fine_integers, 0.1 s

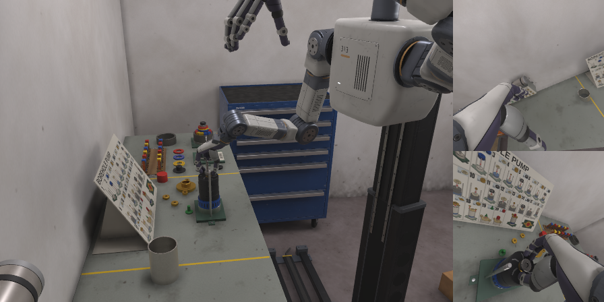R 461 -338 975, 0 0 -100, 64 -76 0, 34, tips 15 22 124, 24 71 125, 6 71 125, -10 40 65, -22 39 59. L 531 192 1496, 0 0 -100, -100 0 0, 96, tips 15 12 123, 21 -106 124, 4 -106 125, -13 -107 122, -28 -104 102. Base. Camera 871 873 1589, -34 -86 -39, -93 37 -1
46119,-33795,97527,29484,10770,-87,3390,1528,2209,12430,2383,7104,12515,587,7095,12504,-990,4003,6535,-2170,3862,5909,53106,19180,149592,22218,-22181,17,9600,1508,1201,12308,2108,-10565,12424,400,-10618,12530,-1252,-10691,12154,-2812,-10437,10222,0,0,0

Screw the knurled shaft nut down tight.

46144,-33926,97553,26043,17647,-33,3363,1543,2177,12444,2381,7110,12513,584,7102,12500,-989,3998,6586,-2152,3866,5936,53045,19094,149622,22227,-22187,22,9600,1508,1201,12308,2108,-10565,12424,400,-10618,12530,-1252,-10691,12154,-2812,-10437,10222,1,-8,-1
